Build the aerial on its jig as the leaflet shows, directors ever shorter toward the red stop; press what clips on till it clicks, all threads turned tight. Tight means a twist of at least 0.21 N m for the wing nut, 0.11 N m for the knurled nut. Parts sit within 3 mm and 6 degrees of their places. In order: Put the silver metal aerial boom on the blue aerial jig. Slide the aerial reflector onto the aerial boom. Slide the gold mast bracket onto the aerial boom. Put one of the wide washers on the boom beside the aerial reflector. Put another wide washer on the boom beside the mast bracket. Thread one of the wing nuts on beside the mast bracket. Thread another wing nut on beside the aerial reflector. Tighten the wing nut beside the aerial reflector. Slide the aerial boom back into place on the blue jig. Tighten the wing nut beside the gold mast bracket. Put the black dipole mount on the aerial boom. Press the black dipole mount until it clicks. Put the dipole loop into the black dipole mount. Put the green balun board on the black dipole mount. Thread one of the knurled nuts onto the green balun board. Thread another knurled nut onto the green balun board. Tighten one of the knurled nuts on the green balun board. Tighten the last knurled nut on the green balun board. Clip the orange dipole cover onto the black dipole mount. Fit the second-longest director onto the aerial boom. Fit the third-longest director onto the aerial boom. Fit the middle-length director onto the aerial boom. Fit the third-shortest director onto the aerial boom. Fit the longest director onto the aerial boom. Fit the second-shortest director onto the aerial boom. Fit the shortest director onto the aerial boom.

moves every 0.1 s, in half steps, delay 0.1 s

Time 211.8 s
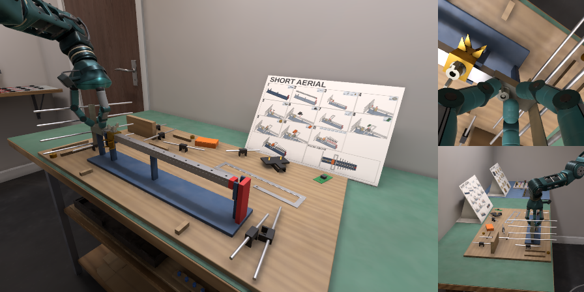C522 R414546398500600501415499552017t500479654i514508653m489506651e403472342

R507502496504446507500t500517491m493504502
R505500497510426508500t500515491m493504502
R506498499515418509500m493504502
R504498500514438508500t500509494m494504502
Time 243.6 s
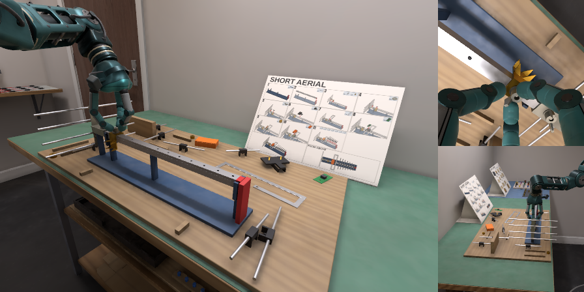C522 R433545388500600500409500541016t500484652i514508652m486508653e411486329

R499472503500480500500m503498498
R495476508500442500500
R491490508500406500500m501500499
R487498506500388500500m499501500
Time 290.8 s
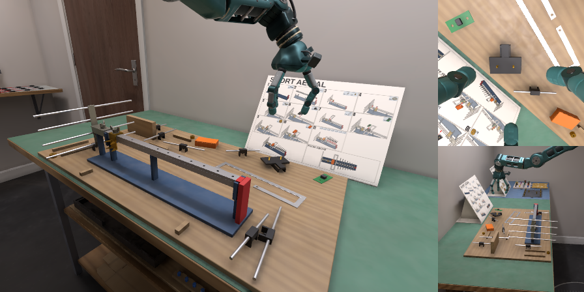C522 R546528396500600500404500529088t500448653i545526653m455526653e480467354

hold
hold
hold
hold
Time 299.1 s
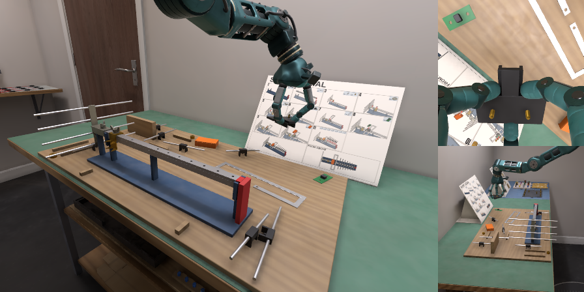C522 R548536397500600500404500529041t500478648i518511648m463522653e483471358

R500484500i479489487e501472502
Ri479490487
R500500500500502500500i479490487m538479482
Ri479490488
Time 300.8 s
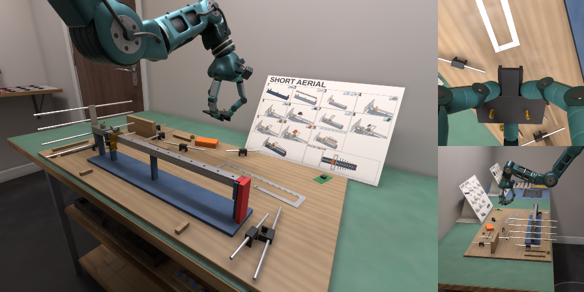C522 R499537400492600499400492497041t500478648i518511648m463522653e453495346

R377510466496472509500i478491488m538479482
R381510456496472509500i478491488m538479482
R383510448497470511500i478491488m538479482
R391510443497470511500i478491488m538479482
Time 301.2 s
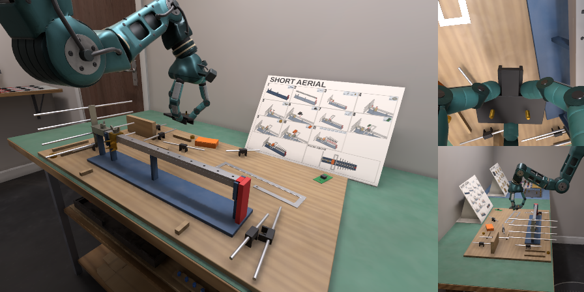C522 R473538392487599495404487477041t500478648i518511648m463522653e440503334

R403510438496472509500i478491488m538479482
R425520448497478507500i478491488m539479482
R451534462499486506500i478491488m539479482
R476532480499492506500i478491488m539479482
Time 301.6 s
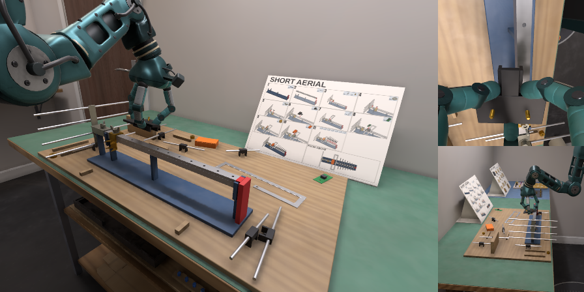C522 R453541380484598491411481459041t500478648i518511648m463522653e433506319

R491516494i478491488m539479482
Ri478491488m539479482
Ri478491488m539479482
Ri478491488m539479482
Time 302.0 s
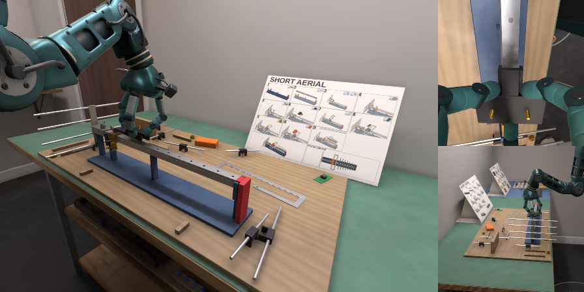C522 R450545378482598490413479456041t500478648i518511648m463522653e432507315

R502504499i478492488m539479482
R502512499502500499500i478492488m539479482
R501514497i478492488m539479482
R498508497502500499500i478492488m539479482
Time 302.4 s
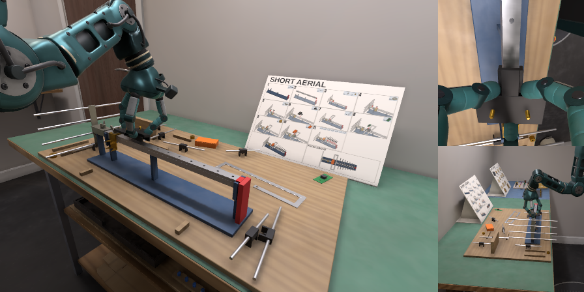C522 R450547377482598490413480456041t500478648i518511648m463522653e431507314

R497506495508500495500i478492488m539479482
R496508493520500487500i478492488m539479482
R495506492523500483500i478492488m539479482
R496504493519500486500i478492489m539479482
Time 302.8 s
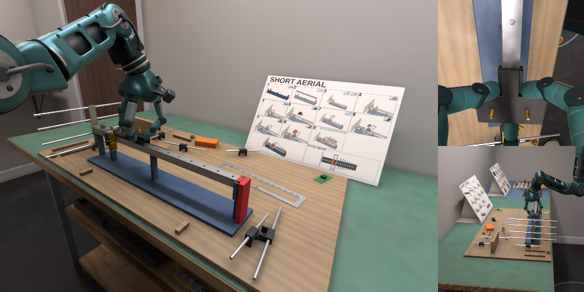C522 R450548377486599497412486454041t500478648i518510648m463522653e430507309

R498506497512500493500i479493489m539479482
Ri478492488m539479482
Ri478492488m539479482
Ri478492488m539479482
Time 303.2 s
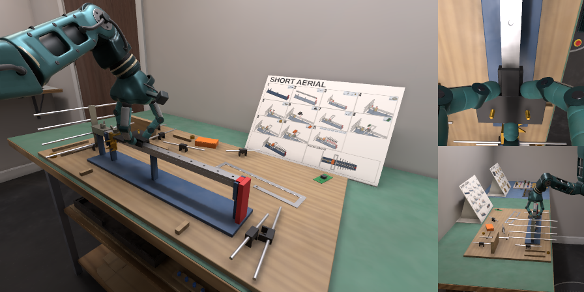C522 R450549376493600506411496454041t500478648i518511648m463522653e429507301

Ri478492488m539479482
Ri478492489m539479482
R498500501t500511495i480492489m537480483
Rt500505498i489496496m519490495
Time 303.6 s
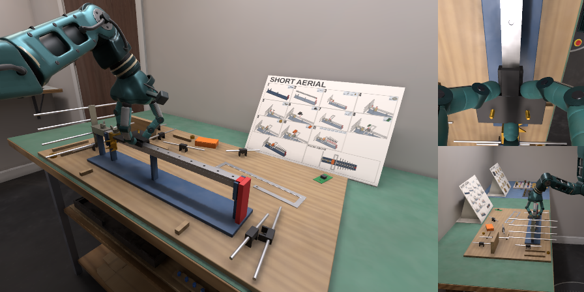C522 R450548376493600506411496454041t500478648i518511648m463522653e429507301

Rt500499500i499500500m500500501
Ri501500500m499500500
Rt500498500i501501500
Rt500498500i502501499m500500499
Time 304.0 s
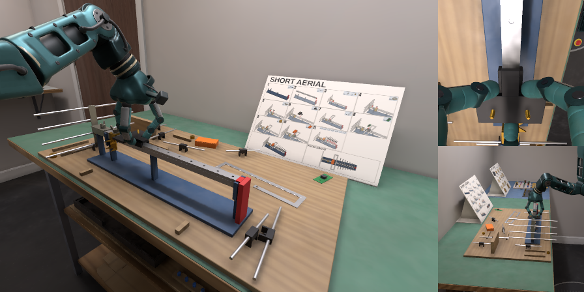C522 R449549377492600506411496454045t500476648i519511649m460523654e429507301

Rt500497500i502501499m499501499
Rt500485502i515509502m494504499
Rt500479503i524514503m488507499
Rt500482503i518511503m492505500
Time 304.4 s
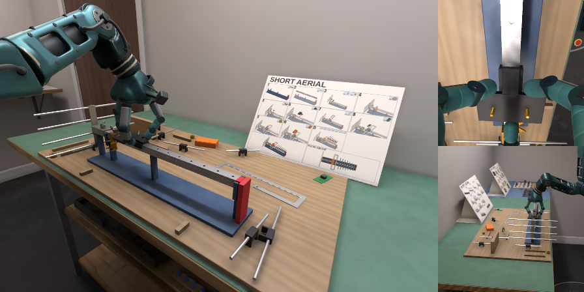C522 R449549377493600506411496454055t500470649i524514649m458524652e429507301

Rt500490501m498501500
Rt500496501m503498500
Rm504498500
R498490501497500495500m504498500
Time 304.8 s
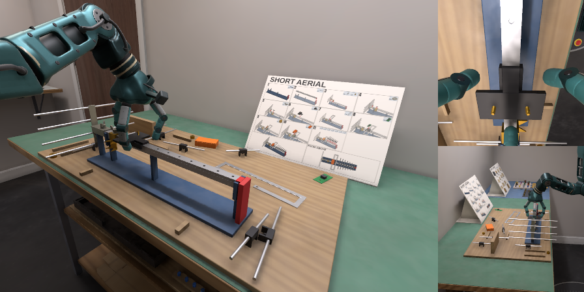C522 R449549377492600506411496454085t500452652i542524652m451528652e429507301

R498474501489500486500t500499500m504498500
R504470500489500486500m504498500
R515482493493500493500
R531496481
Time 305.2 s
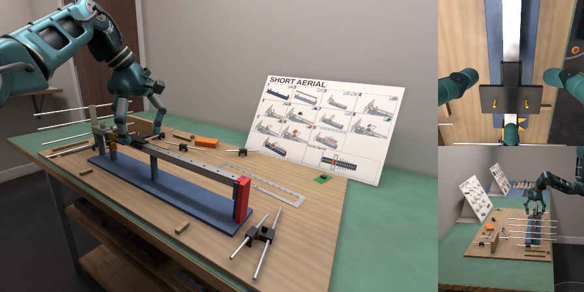C522 R450544376500600501411500454083t500451652i542524652m456526652e430507305

R545502470
R540508473
R521516485
R505526497
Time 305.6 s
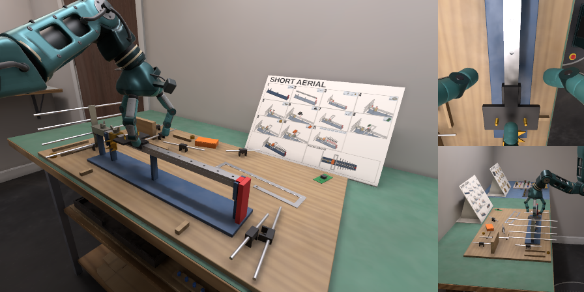C522 R458545371500600500411500454082t500451652i542524652m457525652e429507301

R499532503
R500532500
hold
R503510498m497501504
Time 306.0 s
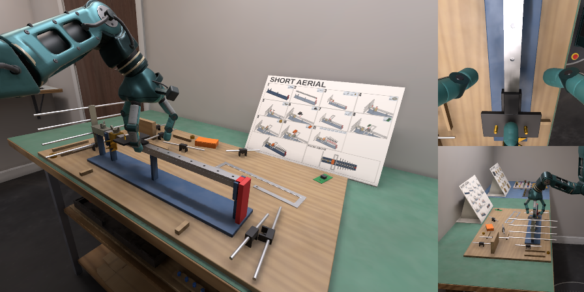C522 R457548372499600503412500453080t500451652i542524652m459524649e428506300

R503486498
R500466500m497502504
R498452501m499501501
R497460499m501499499
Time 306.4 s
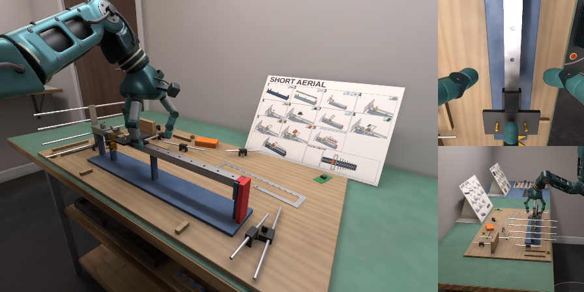C522 R458543372499600501411500454083t500451652i542524652m456526654e429507302

R499480498
hold
hold
hold
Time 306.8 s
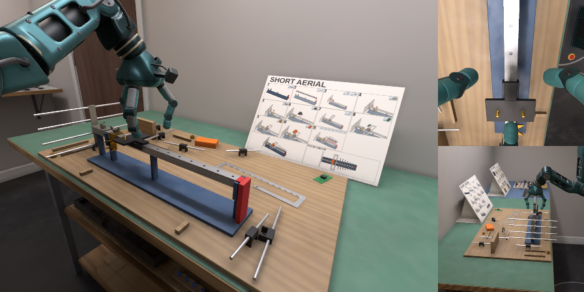C522 R458539371500600500411500454082t500451652i542524652m457525652e429507304

hold
hold
Rt500494502i506503502m495503502
Rt500482503i516509503m485509503
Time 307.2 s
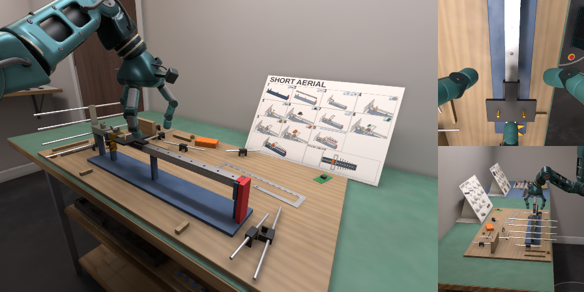C522 R458539371500600500411500454082t500451652i542524652m457525652e429507304

Rt500473501i525514501m476514501
Rt500476499i524514498m476514498
Rt500483497
Rt500490498
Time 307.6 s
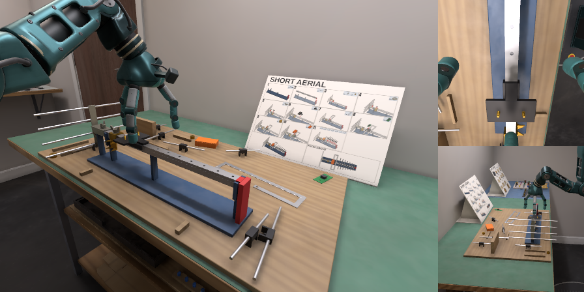C522 R458539371500600500411500454142t500421654i569540654m431540654e429507304

Rt500495499
Rt500499500
R503500501t500509500i497498500m503499500
R510502505t500514500i492495500m507496500
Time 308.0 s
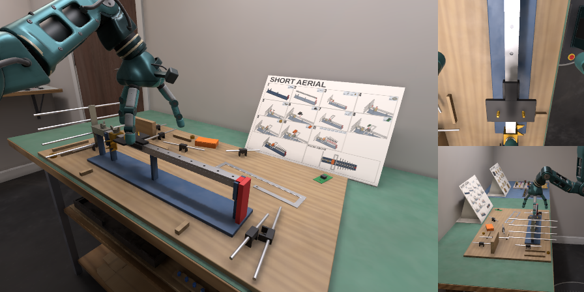C522 R458539371500600500411500454148t500415653i572542652m428542653e429507304

R519504512501502502500i490494500m510494500
R527504516t500508500i490494500m509495500
R532504518501502502500t500505500i490494500m509495500
R538506519501504502500t500505500i490494500m509495500
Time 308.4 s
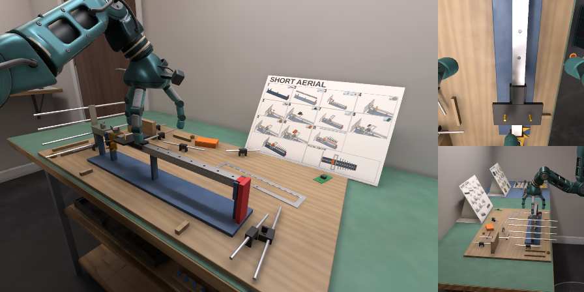C522 R461540373499600500411500455126t500429653i562536653m438536653e429507306

R542508518502504503500t500505500i490494500m509495500
R547508518t500506500i490494500m509495500
R548508520501502502500t500507500i490494500m509495500
R548506517501504502500t500508500i490494500m510494500
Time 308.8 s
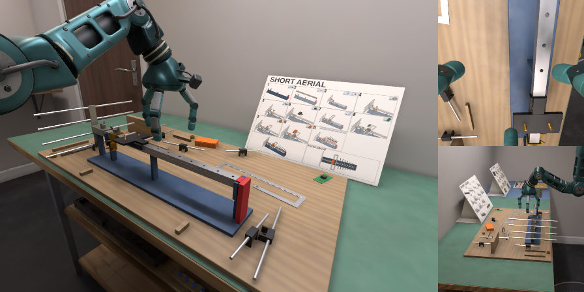C522 R471542378497600501410498456101t500437653i548528653m450529653e432507314

R547506515501504502500t500508500i490494496m510494500
R545506512501504502500t500508500i490494491m510494496
R545506512501504502500t500508500i490494487m510494490
R546506509t500510499i490494488m510494486
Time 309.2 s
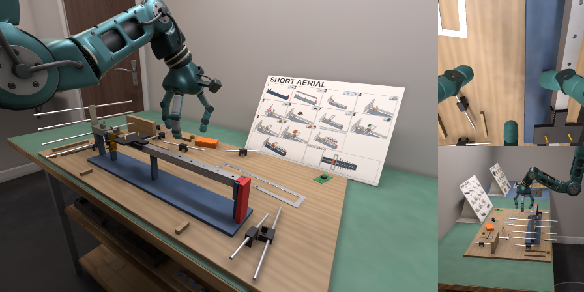C522 R479543381495600502409496459077t500446653i536521648m461523652e435506318

R546506509503502501500t500512493i490494493m510494488
R547506508503504501500t500512489i491495497m510494493
R549506507501504502500t500512486m508495497
R553508505501504502500t500511490
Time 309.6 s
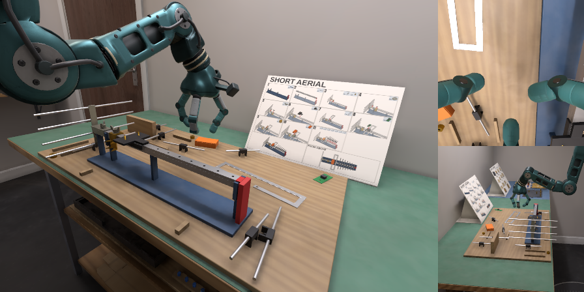C522 R490544383494600503408496461044t500463644i522513637m476514637e441505324

R554508504504504502500t500509495
R553508502t500506499
R552510500503502501500t500505500
R551514499503504501500t500495502i497498498m503498498
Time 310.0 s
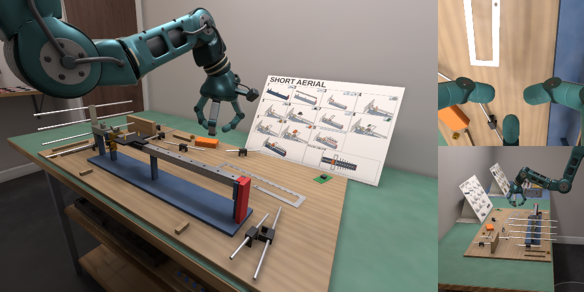C522 R501546384492600505407495463033t500474637i520512637m479512636e447503328

R550520497t500502500i500500499m501500500
R547526496501502502500i501500500
R545532496501502502500
R542534495503504501500
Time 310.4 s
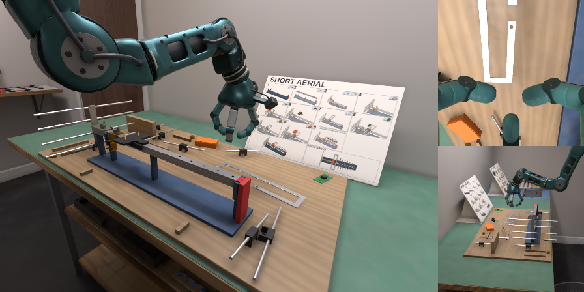C522 R510550384491599506407494464030t500475637i519511636m481511636e452502329

R542534495
R539536495502502499500
R540536492502502499500
R537534491503502501500
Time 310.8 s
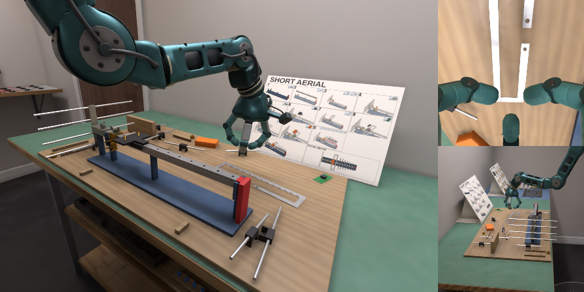C522 R519557383490599507406493466030t500476637i520512636m480511636e457499331

R535530492503502501500
R527530495
R523528495502502499500
R517524497
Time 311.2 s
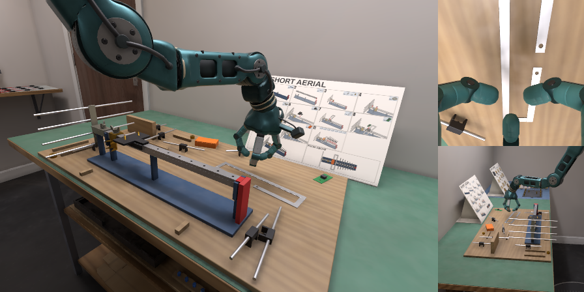C522 R527565382489599509406493467030t500476637i520512636m480511636e464496333

R512522497
R508520497
R506518499
hold
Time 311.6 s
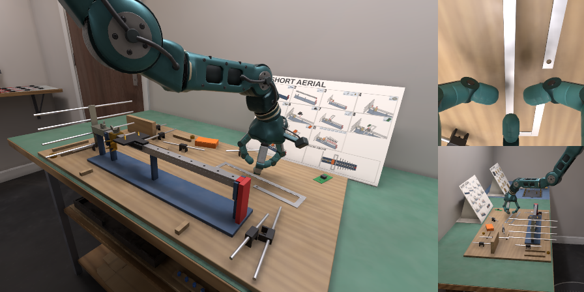C522 R529569381490599509406493468030t500476637i520512636m480511636e466495333

hold
R500500500
hold
hold
R500510500
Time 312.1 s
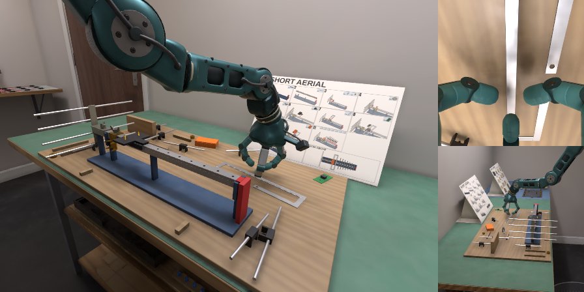C522 R530571381490599509406493468030t500476637i520512636m480511636e466495334

R500522500
R500526500
R500522500
R500518500
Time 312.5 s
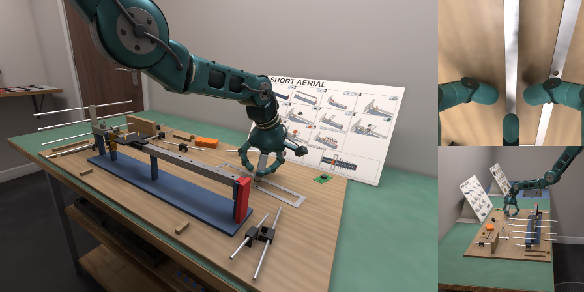C522 R530575381490599509406493468030t500476637i520512636m480511636e468494335

R500514500
R500508500
hold
Ri500500501
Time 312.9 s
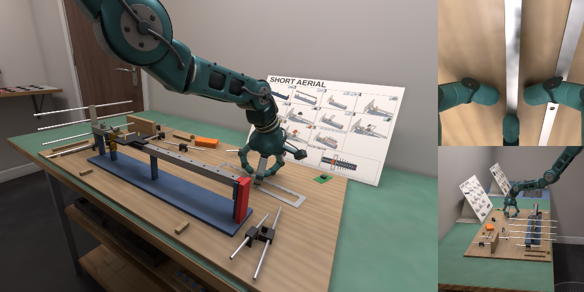C522 R530576381490599509406494468030t500477636i520512636m480511636e469493335

Rt500502501i498499501m502499501
Rt500504501i496498501m504498501
Rt500504500
Rt500504500i496498500m505497499
Rt500504500i496498500m505497499
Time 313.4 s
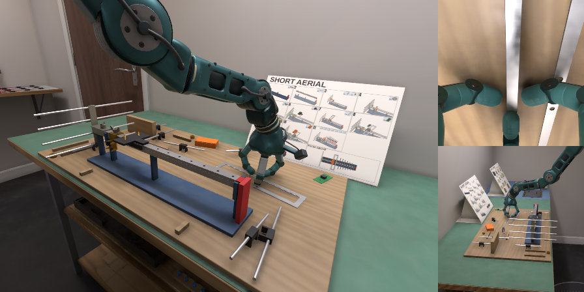C522 R530576381490599509406494468022t500481636i518510636m484509637e469493335

Ri496498500m505497499
Rt500504500i496498500m504498500
Rt500504500i496498500m504498500
Rt500504500i496498500m504498500
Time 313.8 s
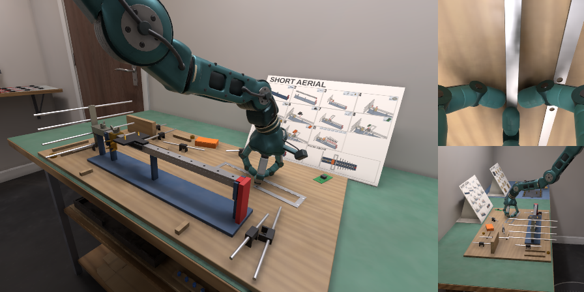C522 R530576381490599509406494468012t500485636i514508636m490506636e469493335

Rt500499500i500500501m504498500
Rm504498500
Rm504498500
Rt500503499i496498498m502499498
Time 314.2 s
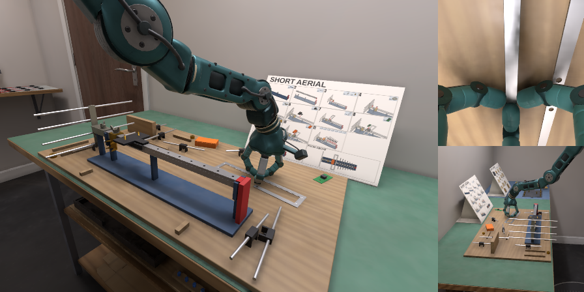C522 R530576381490599509406494468009t500485636i514508636m494503636e469493335

Rt500507497i492496495m505497495
Rt500509495i489494493m507496493
hold
hold
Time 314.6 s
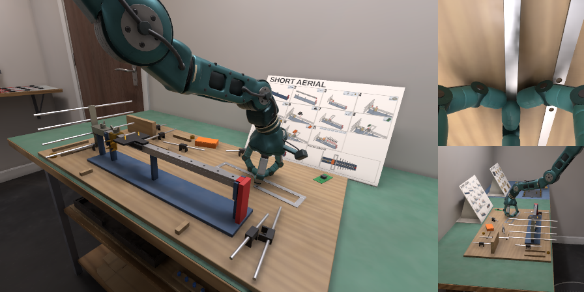C522 R530576381490599509406494468004t500486636i514508636m500500631e469493335

R496494500m502499499
R496478500
R498452501
R500432500
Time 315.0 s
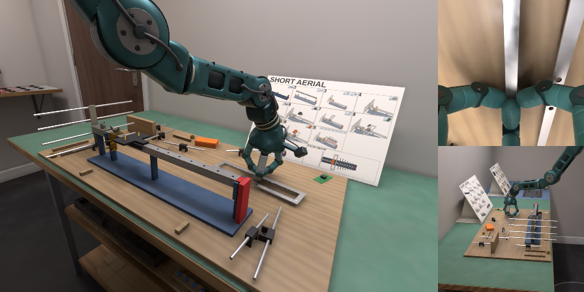C522 R530574381490599509406493468004t500486637i514508637m501500630e467494335

R500416500
R500408500
R500420500
R500438500
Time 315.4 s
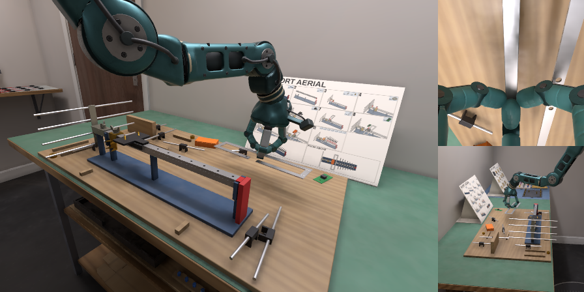C522 R530554381491599510405494468004t500486637i514508637m501500631e464496332

R500456500
R500468500
R500482500
hold
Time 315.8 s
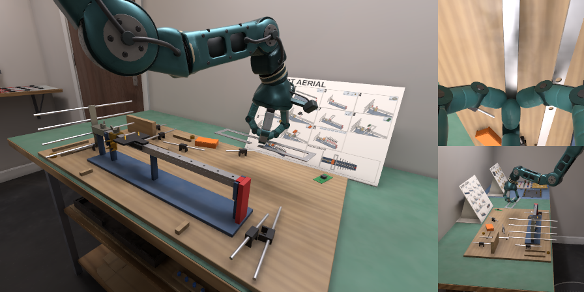C522 R530547381490599509406494468004t500486637i514508637m501500631e465496333

hold
hold
B497500500
B487500500
